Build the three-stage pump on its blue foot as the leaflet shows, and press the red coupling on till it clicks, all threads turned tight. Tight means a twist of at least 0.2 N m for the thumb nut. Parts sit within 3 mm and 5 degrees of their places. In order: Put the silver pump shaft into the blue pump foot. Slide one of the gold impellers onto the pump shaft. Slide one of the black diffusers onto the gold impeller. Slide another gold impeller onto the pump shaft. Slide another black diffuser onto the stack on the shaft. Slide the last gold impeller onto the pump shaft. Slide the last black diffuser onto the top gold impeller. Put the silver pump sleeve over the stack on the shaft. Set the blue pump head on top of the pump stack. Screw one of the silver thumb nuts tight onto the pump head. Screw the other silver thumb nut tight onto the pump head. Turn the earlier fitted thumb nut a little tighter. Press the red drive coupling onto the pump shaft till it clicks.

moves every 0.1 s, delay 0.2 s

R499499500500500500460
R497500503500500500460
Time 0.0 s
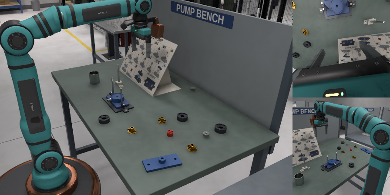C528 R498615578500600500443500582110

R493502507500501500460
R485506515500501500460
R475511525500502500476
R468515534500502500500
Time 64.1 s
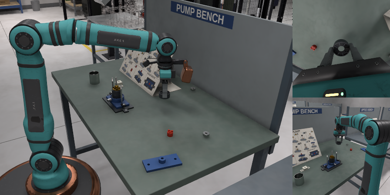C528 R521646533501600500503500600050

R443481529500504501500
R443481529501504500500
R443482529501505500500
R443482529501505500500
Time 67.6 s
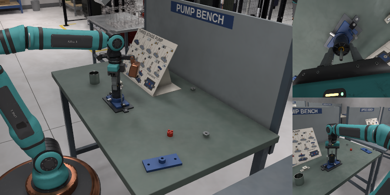C528 R468653560500600500517500598050

R499500500500500500510
hold
hold
hold
R500495499
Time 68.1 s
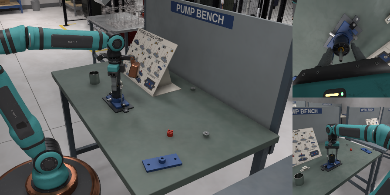C528 R468653560500600500517500598060

R500489499
R500476499
R499461500
R493458509500500500520
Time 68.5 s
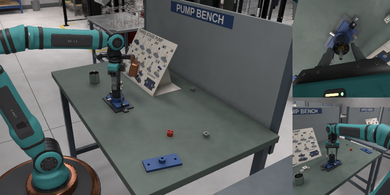C528 R468651560500600500517500598060

R484468524
R475485539
R469499548
R467506551
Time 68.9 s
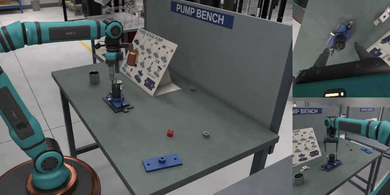C528 R465639565500600500517500598080

R466509552
R466510553
R466510553
R466510553
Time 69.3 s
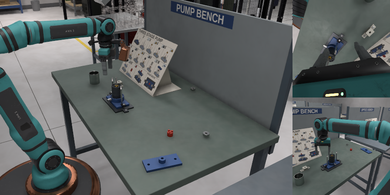C528 R454640583501600499517501598080

R465510553
R465510553
R466510553
R467512551
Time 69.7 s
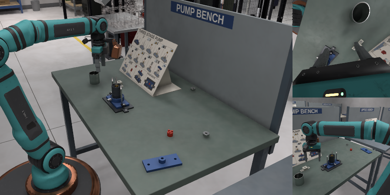C528 R442644602501600499517501598080

R469515548
R476517537
R485518523
R493515509
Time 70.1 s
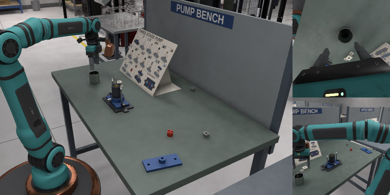C528 R431649619501600499517501598080

hold
hold
hold
R500499499
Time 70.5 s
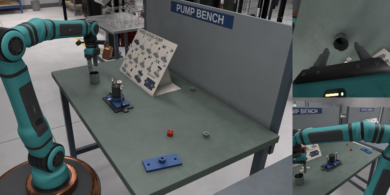C528 R428654624500600500517500598080

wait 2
R500504499
R500510499
R499517498
R499520498
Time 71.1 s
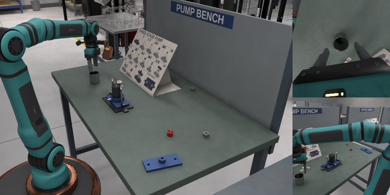C528 R428654623500600500517500598080

R499520498
R500516499
R500509499
hold
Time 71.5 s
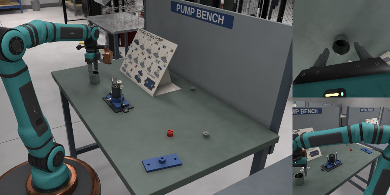C528 R428661623500600500517500598080

hold
R499499499500500500460
R499499499500500500460
R499499499500500500460
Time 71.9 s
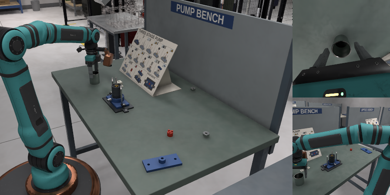C528 R429663623500600500517500598080

R500499499500501500460
R500499499500501500490
R500499500500500500490
R500499500500500500490
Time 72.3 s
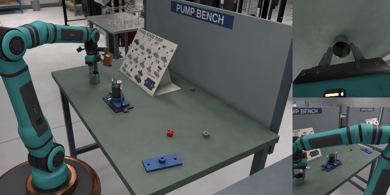C528 R428663623500600500518500598057

hold
R499499499
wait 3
R500492499
R501483497
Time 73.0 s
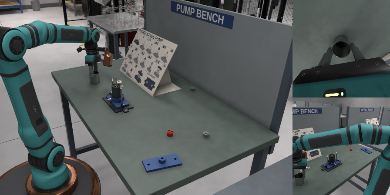C528 R428663623500600500518500598057

R506470489
R513462477
R521459465
R526461457
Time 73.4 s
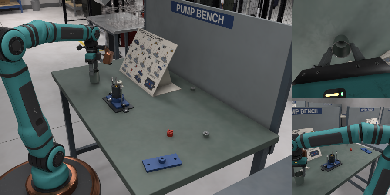C528 R429659622500600499518501598057

R528463453
R529464451
R529465451
R529465451
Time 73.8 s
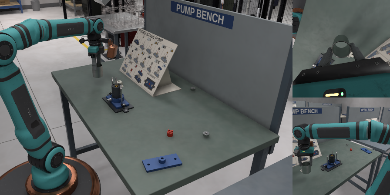C528 R438645609500600500518500598057

R529464452
R529464451
R529465451
R529465451
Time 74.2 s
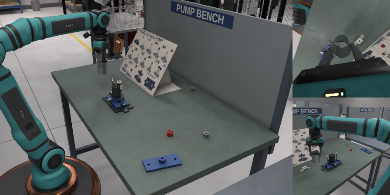C528 R449632590499600500518500598057

R530466451
R530472451
R527491454
R523512461
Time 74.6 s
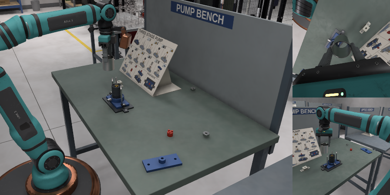C528 R459621575500600500518500598057

R515532474
R508542486
R502540495
R500530498
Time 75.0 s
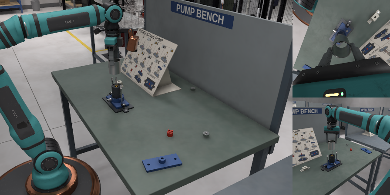C528 R467623561500600500518500598057

R499515499
hold
hold
hold
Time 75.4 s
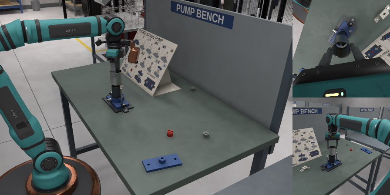C528 R468635560500600500518501598057

R500503500
R500508500
R499514500
R499518499
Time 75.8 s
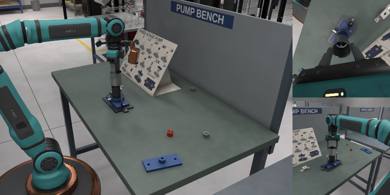C528 R468636560500600500518500598057

R499523499
R499527499
R499528500
R499525500
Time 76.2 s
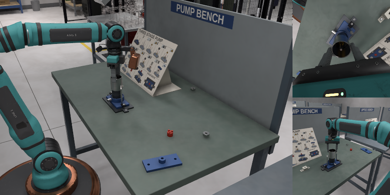C528 R468643560500600500518500598057

R499519499
R499513499
R499507499
hold
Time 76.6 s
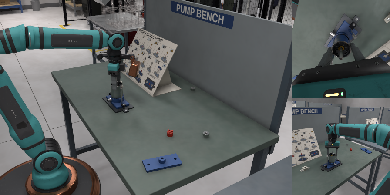C528 R468652560500600500518501598057

hold
R499501500500500500510
hold
hold
hold
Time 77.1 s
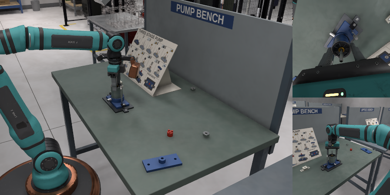C528 R468653560500600500518500598061

R499498499
R500491499
R500481499
R499464500
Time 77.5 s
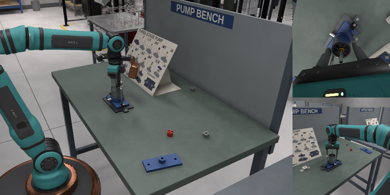C528 R468654560500600500518500598067

R500452497501499500514
R506451485501498500500
R513460469500496500500
R520480454500495500500
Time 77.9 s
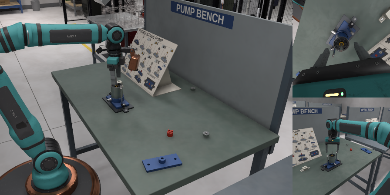C528 R468641560500600500518500598081

R524498445499493500500
R526510440499493500500
R526514438499493500500
R526514438499493500500
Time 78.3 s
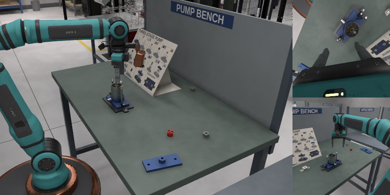C528 R475635544500600501511499599081

R526514438499492499500
R526514438499492499500
R526514437499493499500
R527514437499493500500
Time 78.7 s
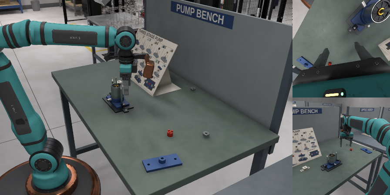C528 R486641520500600501501499600081

R527514438499493500500
R527514438499492500500
R526514438499492499500
R526514438499492499500
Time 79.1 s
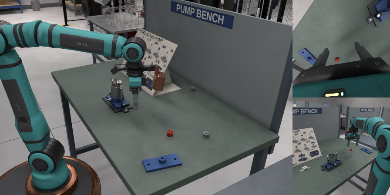C528 R495645501500600501493499600081

R526515439499493500500
R526514439499493500500
R526514438499493500500
R526514438499493499500
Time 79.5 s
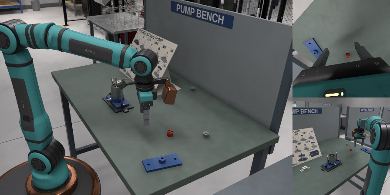C528 R504650480500600501484499599081

R526515439499493500500
R525516442499493500500
R522518448499493500500
R515519464
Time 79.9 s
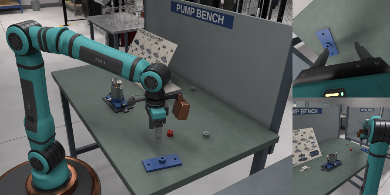C528 R514655458500600501475499597081

R507519481
R502513493499499499500
R499506498
hold
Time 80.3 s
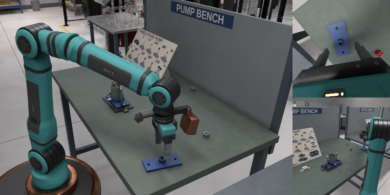C528 R520662447500600501471499596081

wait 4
R499499501
hold
hold
hold
R498505500
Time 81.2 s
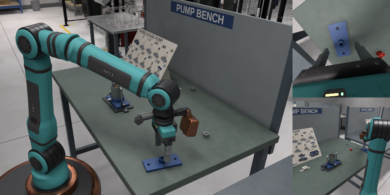C528 R520663446500600500470500595081

R498513500
R498521500
R499524500
R499522500500501500500
R499518500
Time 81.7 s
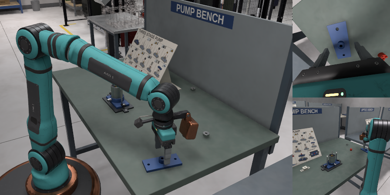C528 R519667446500600500470500595081

R499511500
hold
hold
R498499500500500500460
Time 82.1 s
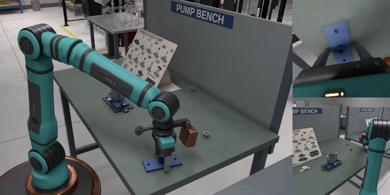C528 R520674446500600500471500596081

R498499500500500500460
R499499500500500500460
R499498500500500500490
R499498500500500500490
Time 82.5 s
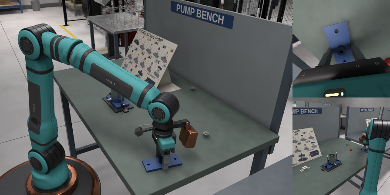C528 R519675446500600500471500596059

R499498500500500500490
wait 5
R499491501
R498482502500499500500
R495468508500496500500
R491457517500492499500
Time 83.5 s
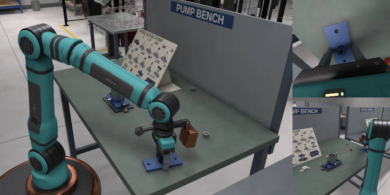C528 R520674446500600500471500596059

R484458532500486499500
R479466545500480500500
R475475554500476500500
R474479557500475500500
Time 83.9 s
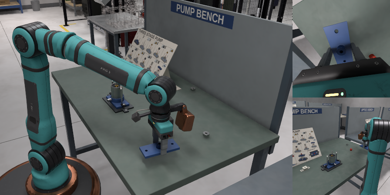C528 R515660456500600500457500590059

R473480558501474500500
R473481558501474500500
R473481558501474500500
R473481558500474500500
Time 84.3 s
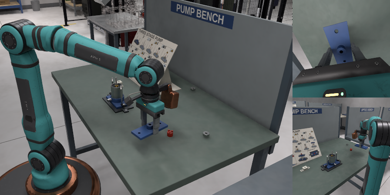C528 R507654473500600500434501575059

R473481558500474500500
R473481558501474501500
R473481558501475501500
R473481558501475501500
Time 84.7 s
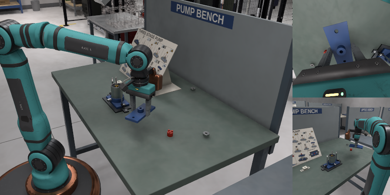C528 R498648494501600499413501550059

R473481558501474500500
R473481558501474500500
R473481558501474500500
R473481558501474500500
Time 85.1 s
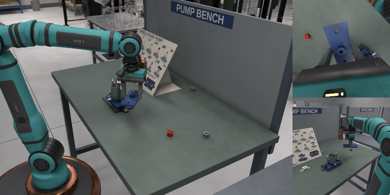C528 R489641514500600499402500521059

R474481557501474500500
R474481557501474501500
R474481558501474501500
R474483557501474501500
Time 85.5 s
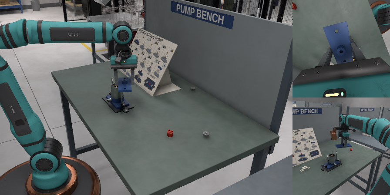C528 R479634537501600499401500485059

R475491554501476500500
R478501548501479500500
R485511533501486500500
R492515517501492501500
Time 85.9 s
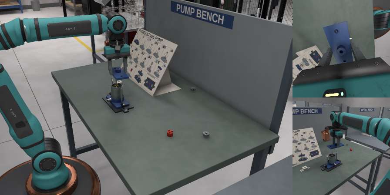C528 R471630554500600499409500459059

R497512505
hold
hold
hold
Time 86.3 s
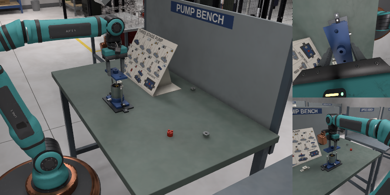C528 R468635560500600500413500450059

R499502500
R498505500
R498508500
R498508499
R499505499
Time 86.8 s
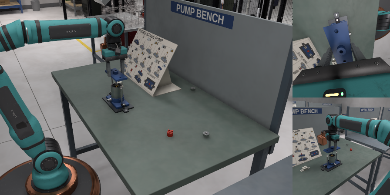C528 R468636560500600500413500450059

hold
hold
hold
hold
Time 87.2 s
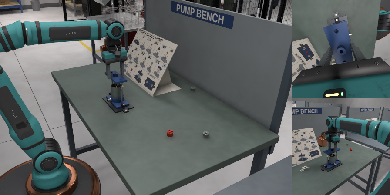C528 R468639560500600500413500450059

hold
hold
R500499499
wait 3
R499502500
R499507500
R500513500
